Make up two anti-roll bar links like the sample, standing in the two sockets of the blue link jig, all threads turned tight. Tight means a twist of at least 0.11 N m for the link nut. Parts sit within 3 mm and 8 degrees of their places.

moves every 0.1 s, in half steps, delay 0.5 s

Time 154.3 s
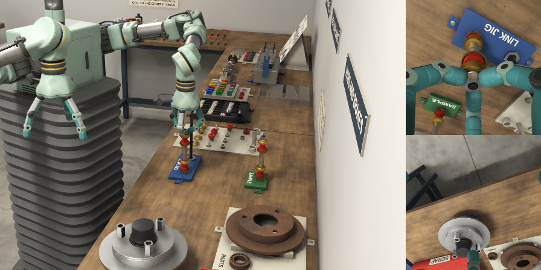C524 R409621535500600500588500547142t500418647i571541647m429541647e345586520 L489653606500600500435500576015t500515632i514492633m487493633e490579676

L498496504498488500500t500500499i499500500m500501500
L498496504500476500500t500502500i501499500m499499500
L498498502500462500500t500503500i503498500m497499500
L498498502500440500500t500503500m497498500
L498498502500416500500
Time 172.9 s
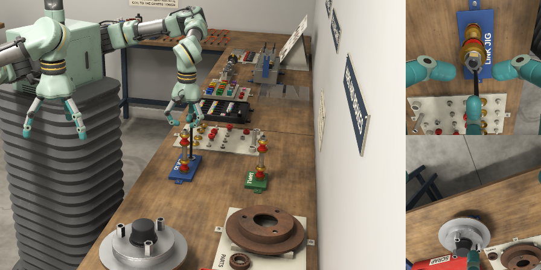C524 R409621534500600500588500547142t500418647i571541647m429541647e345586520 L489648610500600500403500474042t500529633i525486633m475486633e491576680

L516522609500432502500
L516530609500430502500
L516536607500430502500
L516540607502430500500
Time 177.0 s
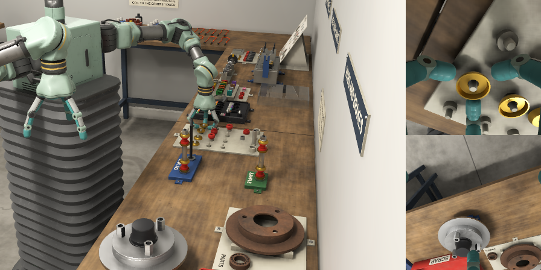C524 R410621535500600500588500547142t500418647i571541647m429541647e345585519 L505691706500600500579500439042t500529633i525486633m475486633e475603764

Li496502500m504502500
Lt500497500i496502500m504503500
Lt500502500i499500500m500501500
Lt500497497i493504496m507504496
Lt500491494i487508491m513507491
Lt500487492i483510488m517509488
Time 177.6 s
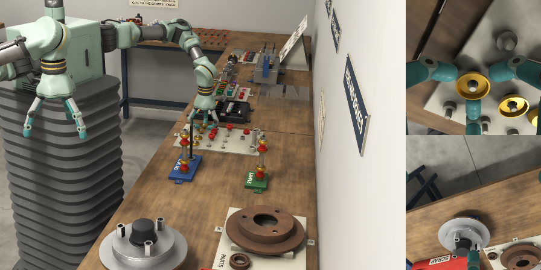C524 R410620535500600500588500547142t500418647i571541647m429541647e345585519 L505691706500600500579500439038t500526633i523487633m477486633e475603764

hold
Lt500489494i485508491m515509491
hold
hold
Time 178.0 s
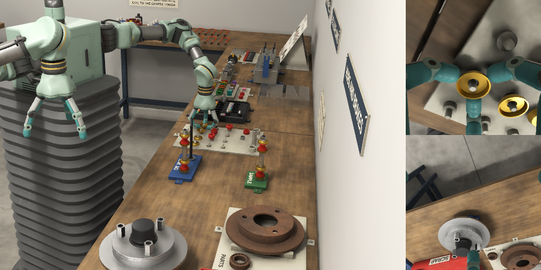C524 R410620535500600500588500547142t500418647i571541647m429541647e345585519 L505691706500600500579500439032t500524633i520488632m479488633e475603764

L498484500
L498468500
L496444492
L495430480
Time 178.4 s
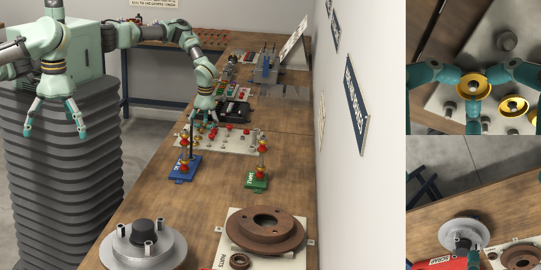C524 R410620535500600500588500547142t500418647i571541647m429541647e345585519 L505691706500600500579500439028t500522631i519490631m481489631e475603764

L491420445
L485416409500498500500
L481418379
L477422367
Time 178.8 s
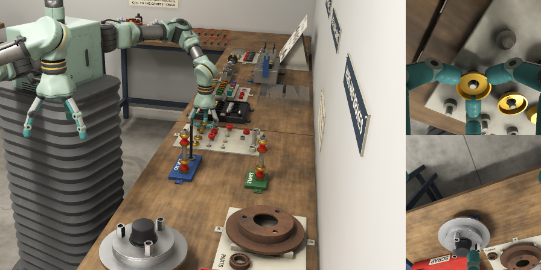C524 R410620535500600500588500547142t500418647i571541647m429541647e345585519 L505689706500600500579500439028t500522631i519489631m481489631e475602764

L477426363e566462387
L475428362
L477426363
L475428364
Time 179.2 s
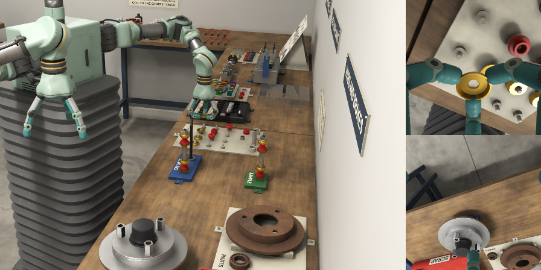C524 R409620535500600500588500547142t500418647i571541647m429541647e345585519 L505678701500600500579500439028t500522631i519489631m481489631e477599761

L477428365
L477428367
L479432373
L482438385498498500500
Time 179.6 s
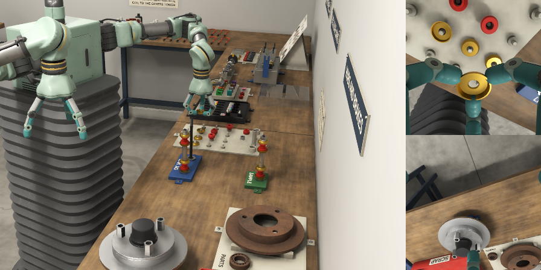C524 R410620535500600500588500547142t500418647i571541647m429541647e345584519 L501663675500600500580500439028t500522631i519490631m481489631e488592743

L485452409
L489464437m514510490
L494478468
hold
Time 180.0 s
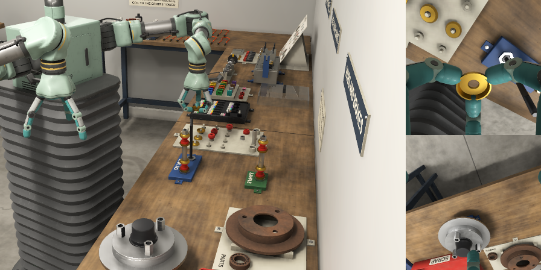C524 R409621535500600500588500547142t500418647i571541647m429541647e345584519 L497651651500600500580500439028t500522631i519490631m481489631e495586721

hold
hold
hold
L498498502
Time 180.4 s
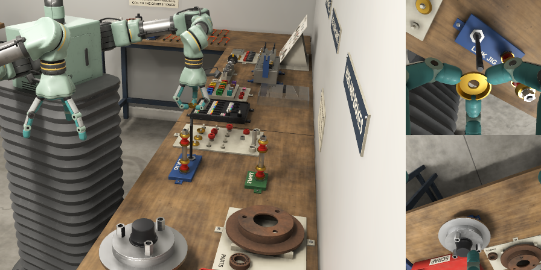C524 R409621534500600500588500547142t500418647i571541647m429541647e345584519 L494643634500600500580500440028t500522631i519490631m481489631e496580704

hold
L498498504
hold
hold
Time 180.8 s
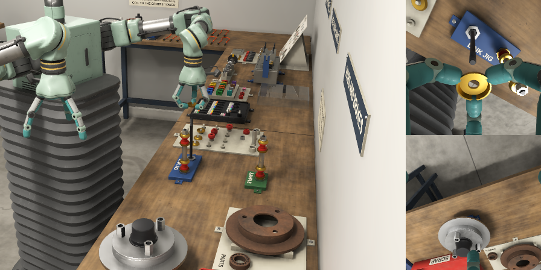C524 R409620535500600500588500547142t500418647i571541647m429541647e345584519 L494641631500600500580500440028t500522631i519489631m481490631e495580702

hold
Li486509491
hold
hold
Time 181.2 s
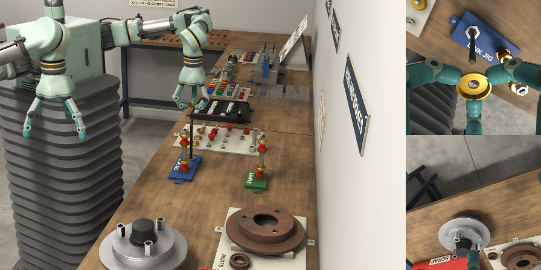C524 R409621535500600500588500547142t500418647i571541647m429541647e344584519 L493641631500600500580500440028t500522631i519489631m481490631e495580702

L498512504
L498528504
L498544504
L500548504
L500540504
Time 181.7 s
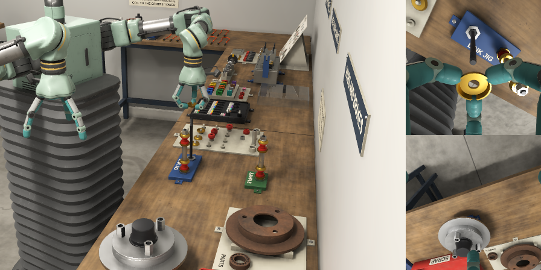C524 R409621535500600500588500547142t500418647i571541647m429541647e345584519 L493641631500600500580500440028t500522631i519490631m481490631e495580702

L500532504
L498526502
L498530504
L498544502
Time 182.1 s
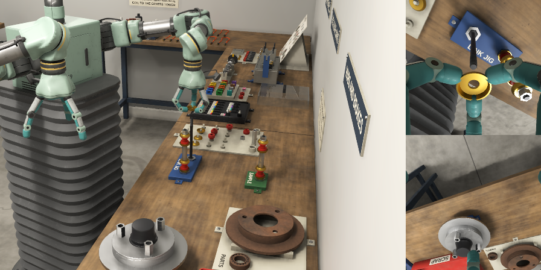C524 R409621535500600500588500547142t500418647i571541647m429541647e345584519 L493645631500600500580500440028t500522631i519490631m481490631e496582702

L500558502
L498570502
L500570502
L498564504
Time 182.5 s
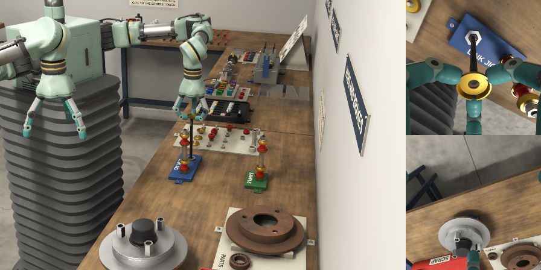C524 R409621535500600500588500547142t500418647i571541647m429541647e345584519 L494652631500600500580500440028t500522631i519490631m481490631e497587702

L500550504
L498530504
hold
hold
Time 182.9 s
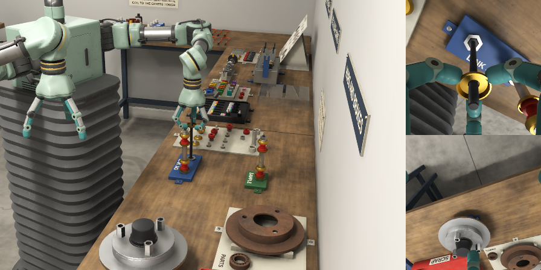C524 R409621535500600500588500547142t500418647i571541647m429541647e345584519 L493661631500600500580500440028t500522631i519490631m481490631e497593701

hold
hold
hold
hold
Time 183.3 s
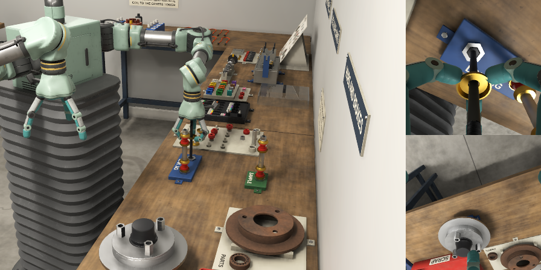C524 R409621535500600500588500547142t500418647i571541647m429541647e345584519 L493671631500600500580500440028t500522631i519490631m481490631e497599701

L502496504
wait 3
Lt500492495i489507493m511507493
Lt500497498i496503498m504503498
Lt500501500i501500500m499500500
Lt500502500i501499500m498499500
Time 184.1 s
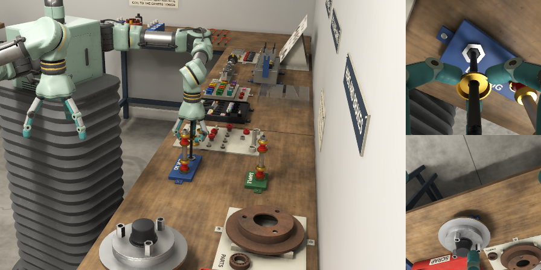C524 R409621535500600500588500547142t500418647i571541647m429541647e344584519 L494671631500600500580500440028t500522631i519490631m481490631e497599701

Lt500503500i502498500m498499500
Lt500503500i503498500m497498500
hold
hold
Lt500501500i501499500m499499500
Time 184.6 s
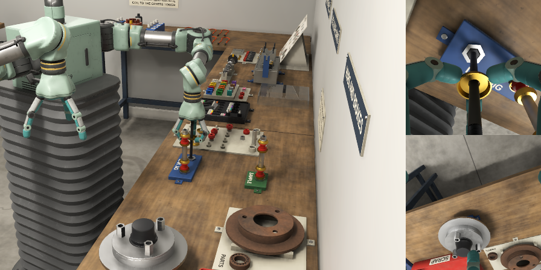C524 R409621535500600500588500547142t500418647i571541647m429541647e345584519 L494671632500600500580500440030t500524632i520490631m480489631e497599701

Li501499501m499499501
Lt500501501i501499501
L498496502i501499501
L498494502
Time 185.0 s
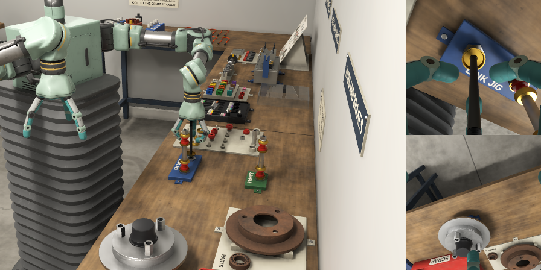C524 R409621535500600500588500547142t500418647i571541647m429541647e345584519 L494671632500600500580500440037t500527632i523488632m477488632e497599701

L498484502
L498468504500498500500
L500434504
L502402508500494500500
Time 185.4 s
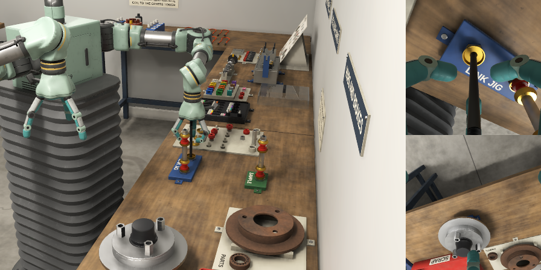C524 R409621535500600500588500547142t500418647i571541647m429541647e345584519 L494671632500600500580500440040t500528632i524487632m476487632e497599701

L508388529500492500500
L519402557500490500500
L531454592500490500500
L542508616500492500500
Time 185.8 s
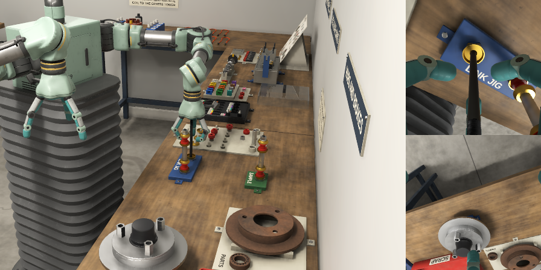C524 R409621535500600500588500547142t500418647i571541647m429541647e345584519 L494669631500600500580500440041t500529633i525486633m476486633e497598701

L545550629500492500500
L547562631500492500500
L547564629500492500500
L547562629502492500500
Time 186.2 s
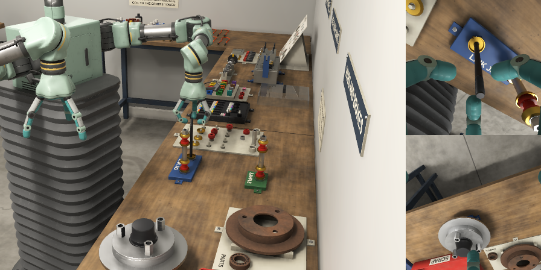C524 R409621535500600500588500547142t500418647i571541647m429541647e344584519 L494655634500600500582500443041t500529633i525486633m476486633e497587706

L545564629502492500500
L543564625500492500500
L538572610500492500500
L531578590
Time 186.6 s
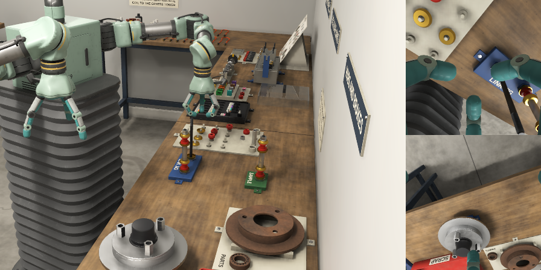C524 R409620535500600500588500547142t500418647i571541647m429541647e345584519 L502656653500600500585499448041t500529633i525486633m476486633e494590726

L519572557
L510558531
L501532510
L498514502
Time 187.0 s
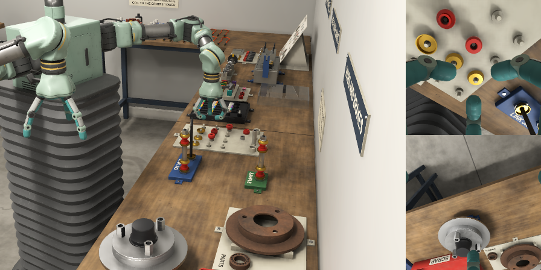C524 R409620535500600500588500547142t500418647i571541647m429541647e345584519 L511669678500600500588500452041t500529633i525486633m476486633e488596743

hold
hold
hold
hold
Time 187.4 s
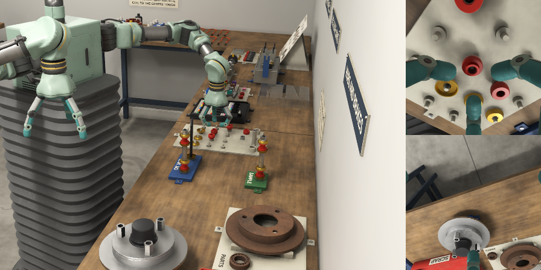C524 R410620535500600500588500547142t500418647i571541647m429541647e345584519 L516680690499600500589500454041t500529633i525486633m476486633e485602750

hold
hold
L498496498
hold
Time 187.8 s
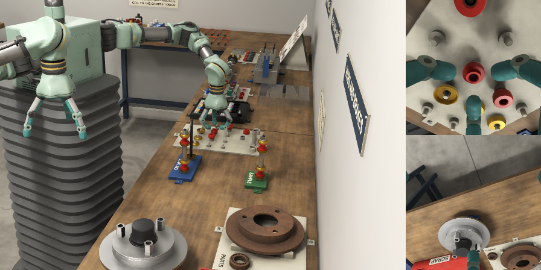C524 R410620535500600500588500547142t500418647i571541647m429541647e345584519 L516684690500600500589500454041t500529633i525486633m476486633e485603750

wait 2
L498510502t500495500i496502500m504502500
L496524502t500496498i495502498m505502498e504508492
L496534502t500497500i497501500m503501500e507510488
L496532502t500497499i495503498m505503498
L498518500t500492496i490506494m510506494
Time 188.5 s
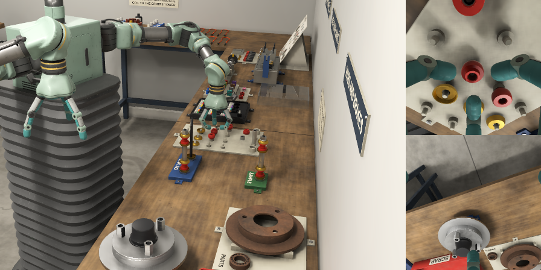C524 R410620535500600500588500547142t500418647i571541647m429541647e345584519 L516683690500600500589500454041t500529633i525486633m476486633e485603750

Lt500500499i498501499m502501499
Lt500502502i503498503m496498503
Lt500504503i505497504m495497504
L498498502
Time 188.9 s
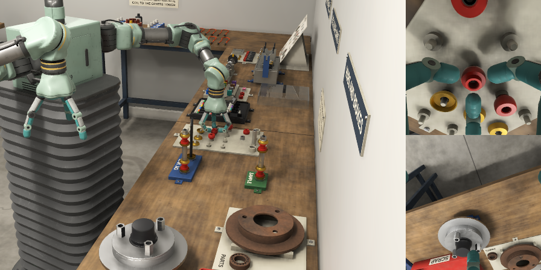C524 R410621535500600500588500547142t500418647i571541647m429541647e345585519 L516688690500600500589500454033t500525632i521488632m479488632e485604749

Li501499500m499499500
hold
L498498502t500499500
Lt500499500
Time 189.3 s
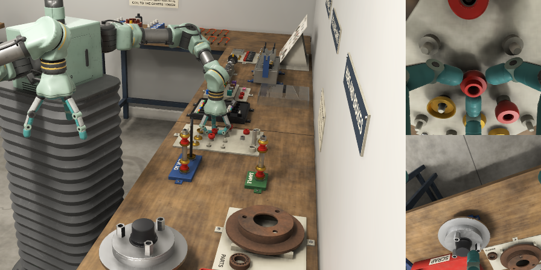C524 R410620535500600500588500547142t500418647i571541647m429541647e345585519 L516690690500600500589500454029t500523632i519489632m481489632e486605749

hold
L498498502
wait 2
Lt500495500i496503500m504503500
hold
Li496503500m504502500
Lt500496500i496502500m504502500
Lt500499498i496502498m504502498
Lt500493495i489506493m511506493
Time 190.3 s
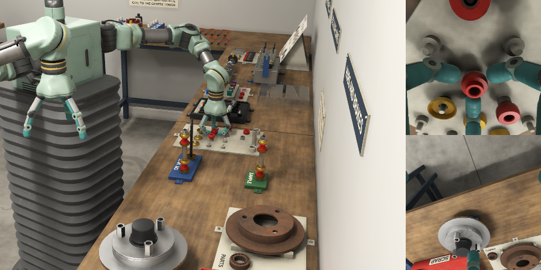C524 R410620535500600500588500547142t500418647i571541647m429541647e345585519 L516690690500600500589500454032t500524633i521488633m479488632e486605749

Lt500489491i483510486m517510486
Lt500487492i482510486m518510486
Lm517509487
Lt500489493m516508489
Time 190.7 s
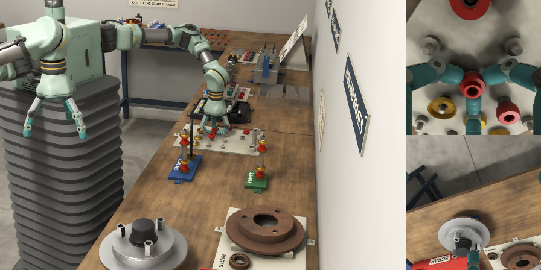C524 R410620535500600500588500547142t500418647i571541647m429541647e345585519 L516690690500600500589500454023t500519633i517490633m483490633e486605749

hold
hold
L498484502
L498468500
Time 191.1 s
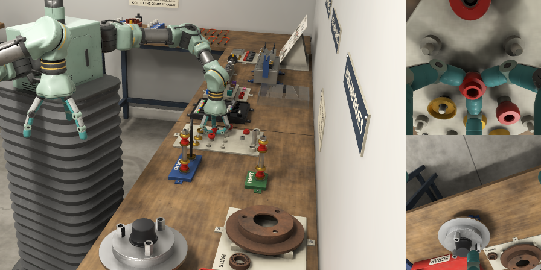C524 R410620535500600500588500547142t500418647i571541647m429541647e345585519 L516690690500600500589500454019t500517631i516491631m485492631e486605749

L496444494
L491428479
L479414447
L467408414500498500500
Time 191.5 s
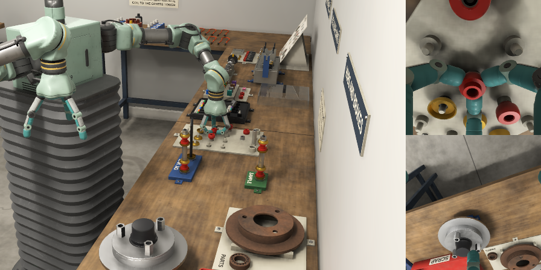C524 R410620535500600500588500547142t500418647i571541647m429541647e345585519 L516690690500600500589500454019t500517631i516491631m485492631e486605749

L456408387
L453412377
L451416373
L451418373
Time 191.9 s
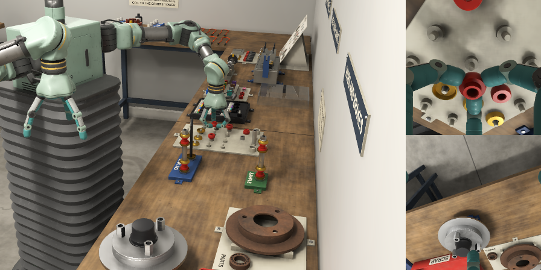C524 R410620535500600500588500547142t500418647i571541647m429541647e345585519 L515683689500600500589500454019t500517631i516491631m485492631e485602750

L451418375
L453418375
L454422383
L458428392e504450388
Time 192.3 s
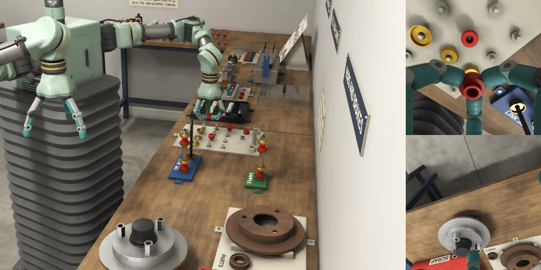C524 R410621535500600500588500547142t500418647i571541647m429541647e345585519 L508665669500600500589500455019t500517631i516491631m485492631e490595739

L466442416i483511486m517507488e499458412
L475458439e497474436
L486476469e498488464
Le499496480
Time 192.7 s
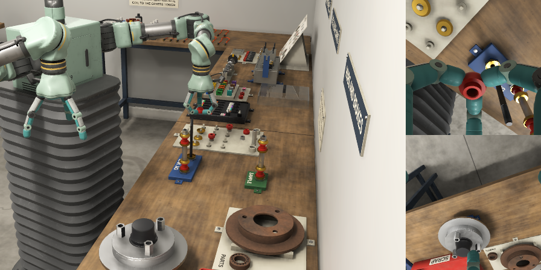C524 R410621535500600500588500547142t500418647i571541647m429541647e345585519 L500651647500600500589500455019t500517631i516491631m485492631e495588720

hold
hold
hold
hold
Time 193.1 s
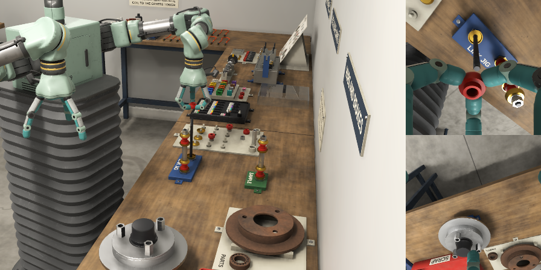C524 R409621534500600500588500547142t500418647i571541647m429541647e345585519 L494643633500600500589500455019t500517631i516492631m485492631e496581704

hold
L500512502t500489494i482510486m516508490
L500526502
L500540502
L498542502
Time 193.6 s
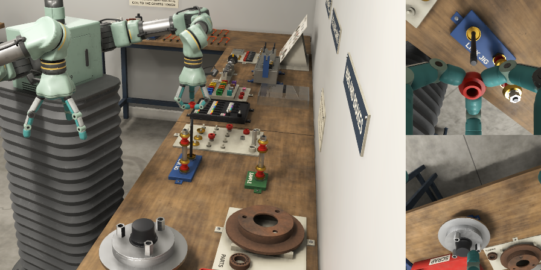C524 R410620535500600500588500547142t500418647i571541647m429541647e345585519 L494641631500600500589500455019t500517631i516492631m485492631e495580702

L498538502
L498532502
L498528504
L498532504
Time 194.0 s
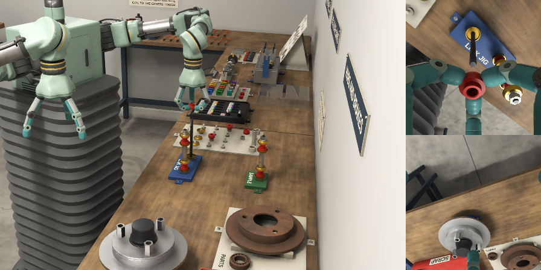C524 R409621535500600500588500547142t500418647i571541647m429541647e345585519 L494643631500600500589500455019t500517631i516492631m485492631e496581702

L500546504
L500560502
L500570502
L498570502
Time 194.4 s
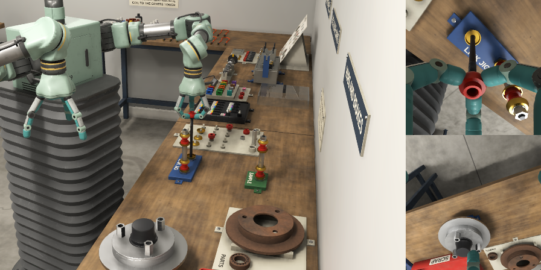C524 R409621535500600500588500547142t500418647i571541647m429541647e345585519 L494651631500600500589500455019t500517631i516492631m485492631e496586701

L500562504
L498550504
L500530504
hold
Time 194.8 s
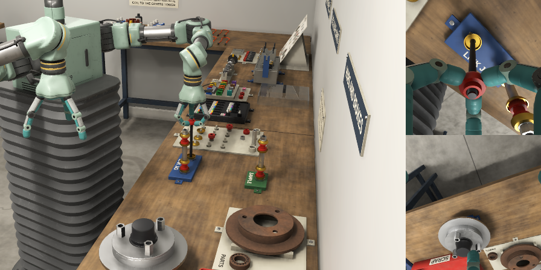C524 R409621535500600500588500547142t500418647i571541647m429541647e345585519 L494658631500600500589500455019t500517631i516492631m485492631e497591701

hold
hold
hold
hold
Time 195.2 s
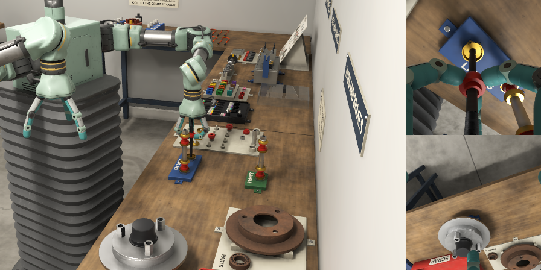C524 R409621535500600500588500547142t500418647i571541647m429541647e345585519 L494670631500600500589500455019t500517631i516492631m485492631e497598700

Lt500494497i490505494m509504495
L498496502t500500499i499500500m501500500
Lt500501500i501500500m499499500
Lt500503500i502499500m498499500
Lt500503499i502499499m497499499
Lt500508500i506496500m493496500
Lt500508500i507495500m493495500
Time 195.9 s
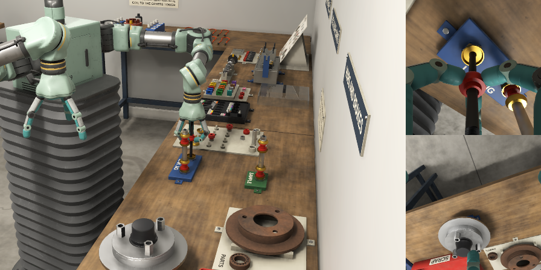C524 R409621535500600500588500547142t500418647i571541647m429541647e345585519 L494672631500600500589500455020t500518632i517491632m485492632e497599700

Lt500506501i505496501
Lm497498501
hold
hold
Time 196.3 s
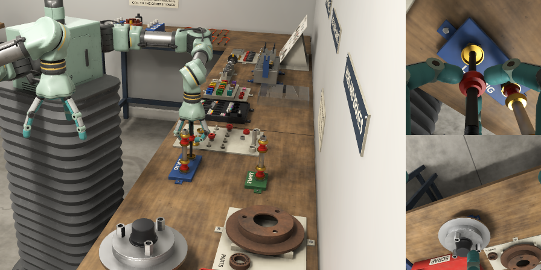C524 R409621535500600500588500547142t500418647i571541647m429541647e345585519 L494672631500600500589500455027t500521631i519490632m482490632e497599700

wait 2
L500496504
L500492504
L500488504
L498468502
L498440502
L500404504
